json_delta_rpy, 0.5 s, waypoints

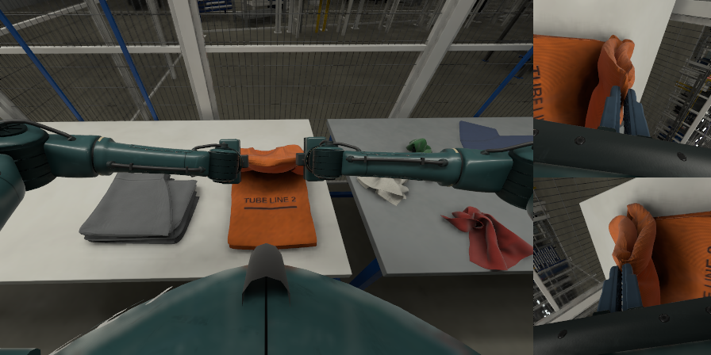R 577 -121 994, 77 3 -64, -64 -1 -77, 3. L 567 93 993, 77 2 -64, 64 1 77, 7. Base. Head 0 48. Camera 108 0 1422, 67 0 -74, 0 -100 0

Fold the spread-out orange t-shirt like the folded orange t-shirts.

{"right": {"position": {"x": -25.8, "y": -0.9, "z": -16.0}, "rotation": {"roll": 0.0, "pitch": -0.7, "yaw": -0.2}, "grip": 0.00}, "left": {"position": {"x": -26.2, "y": -0.2, "z": -16.3}, "rotation": {"roll": 0.0, "pitch": -0.8, "yaw": 0.0}, "grip": 0.04}, "base": {"forward": 0.0, "left": -0.2, "turn_left": 0.0}, "head": {"pan": -0.1, "tilt": 0.0}}
